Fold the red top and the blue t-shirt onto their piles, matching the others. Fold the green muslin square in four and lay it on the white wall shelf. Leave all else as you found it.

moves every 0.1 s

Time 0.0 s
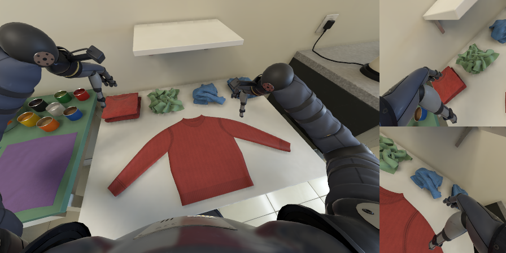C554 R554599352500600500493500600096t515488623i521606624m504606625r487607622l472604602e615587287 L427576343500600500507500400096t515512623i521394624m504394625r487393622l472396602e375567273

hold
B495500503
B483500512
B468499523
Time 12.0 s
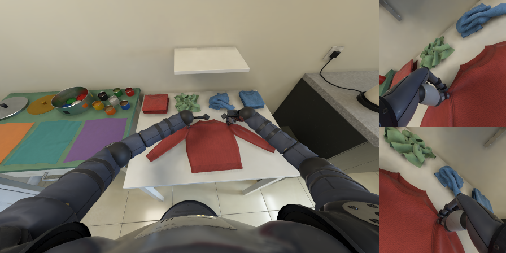C554 R563659375500600500493500600000t515541625i522553626m503549625r488547622l473549610e605605281 L499659371500600500507500400000t515464625i521450625m506450626r488453622l472451610e437604295

R500474501 L500474501
R500475501 L499474501
R500475501e506489505 L499475501e495490507
R500476501 L500476502e496489507
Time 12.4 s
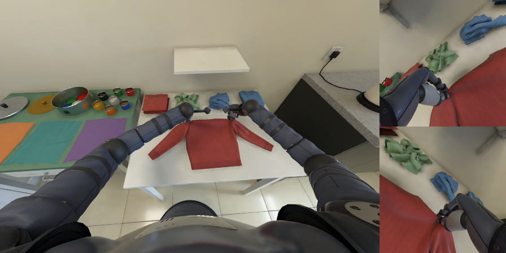C554 R563648376500600500493500600000t515541625i522553626m502549625r488547622l473549610e607601283 L498648371500600500507500400000t515464625i521450625m506450626r488453622l472451610e435601298

R500479501 L500479501
R500484500 L500484500
R500491501 L500491500
R500497500
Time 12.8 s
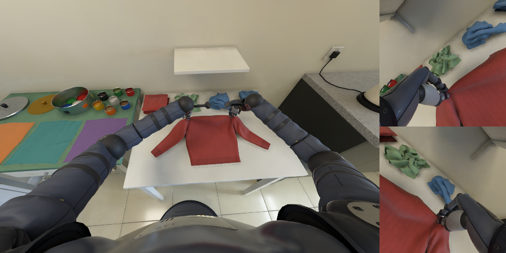C554 R563641376500600500493500600000t515541625i522553626m502549625r488547622l473549610e609599284 L498641372500600500507500400000t515464625i521450625m506450626r488453622l472451610e434599299

hold
R500500500
L500500500
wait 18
R499495500501500500500 L498495500501500500500
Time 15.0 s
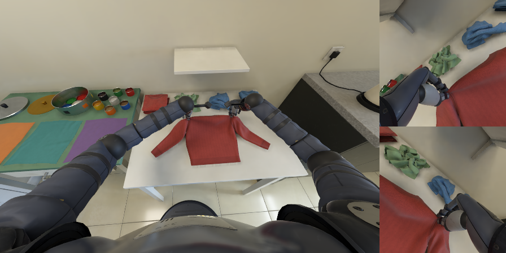C554 R563641376500600500493500600000t515541625i522553626m502549625r488547622l473549610e609599284 L499641372500600500507500400000t515464625i521450625m506450626r488453622l472451610e434599299

R497490500502500500500 L496490500503500500500
R494483500504500500500 L494483501504500500500
R492478501506500500500 L492478501505500501500
R491474502506500501500 L490474501506500501500
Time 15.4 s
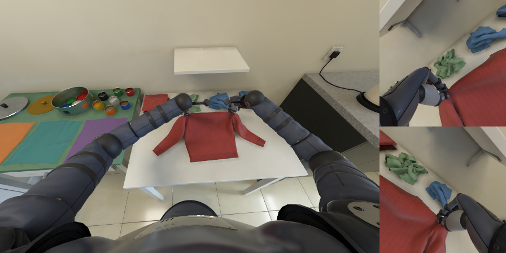C554 R560633377500600507493493600000t515541625i522553626m502549625r488547622l473549610e609598284 L496633372499600507507507400000t515464625i521450625m506450626r488453622l472451610e431597299

R490473502506500501500 L489473502507500500500
R490473502507500500500 L489473503507500500500e486491502
R489473502507500500500 L490473502507500500500
R490473502507500500500 L489473502506500501500
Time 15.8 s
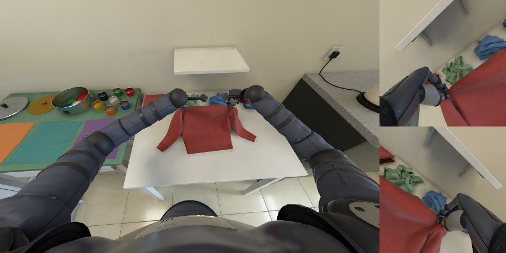C554 R556622378499599517493483598000t515541625i522553626m502549625r488547622l473549610e609597285 L491622374499599517507517402000t515464625i521450625m506450626r488453622l472451610e425595300

R490473503507500501500 L489473503506500501500
R490473503507500501500 L489473503507500501500
R489473503506500500500 L490474503507500500500
R489473503506500500500 L489473503506500500500
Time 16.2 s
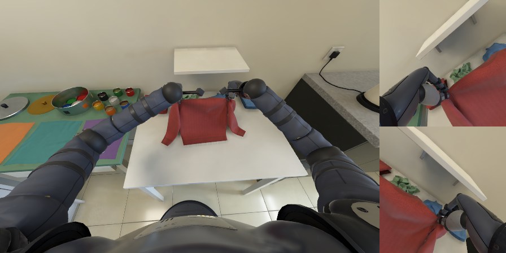C554 R551610380498596526494474596000t515541625i522553626m502549625r488547622l473549610e607596288 L486610376498596527507527404000t515464625i521450625m506450626r488453622l472451610e421592300

R489474504506500501500 L489473504506500500500e489488503
R489474505506500501500 L489474504505500501500
R489474505505500500500e495493511 L489474505505500501500
R489473505505500500500 L488474505505500500500
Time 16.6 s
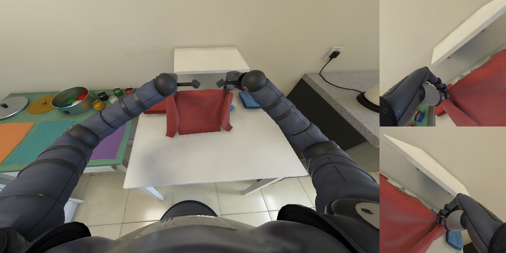C554 R547598382498594534494466594000t515541625i522553626m502549625r488547622l473549610e605594292 L482598378497594534507534406000t515463625i521450625m506450626r488453622l472451610e416587301

R489474505505500500500 L488474505506500500500
R489474505506500500500 L489474505506500500500
R489473505506500501500 L488474506505500501500
R489474506506500501500 L488474506505500501500
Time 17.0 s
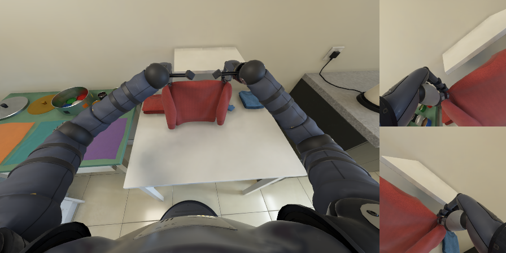C554 R542587385497591542494458590000t515541625i522553626m502549625r488547622l473549610e601592297 L477587381497591542506542409000t515463625i521450626m506450626r488453622l472451610e413583302

R489474506505500500500 L489474506506500500500
R489476506505500500500 L489476506506500500500
R490478506505500500500 L489477506505500501500e493489501
R492483505504500500500 L492482505504500501500e494490501
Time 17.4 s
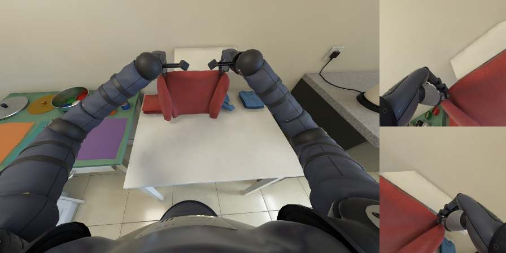C554 R537577388497587548494452587000t515541625i522553626m502549625r488547622l473549610e597589302 L472577383496587549506549413000t515463625i521450626m506450626r488453622l472451610e410579302

R495488503503500500500 L495489503
R498494501 L497495501501500500500
hold
hold
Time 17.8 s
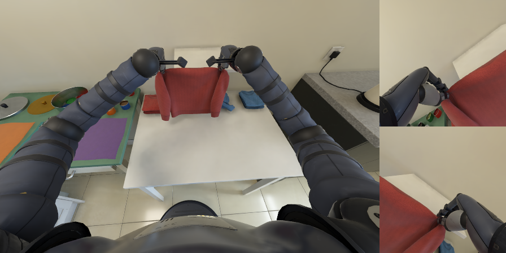C554 R536575389497587550494450586000t515541625i522553626m502549625r488547622l473549610e595588303 L471575384496587550506550414000t515463625i521450626m506450626r488453622l472451610e409577302

hold
hold
hold
hold
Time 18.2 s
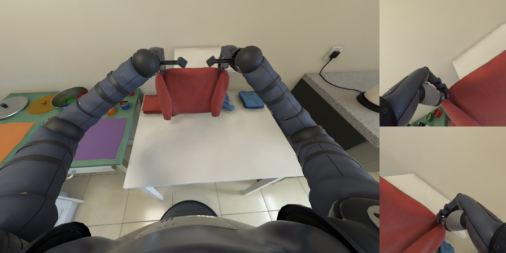C554 R536575389497587550494450586000t515541625i522553626m502549625r488547622l473549610e595588303 L471575384496587550506550414000t515463625i521450626m506450626r488453622l472451610e409577302

hold
hold
hold
hold
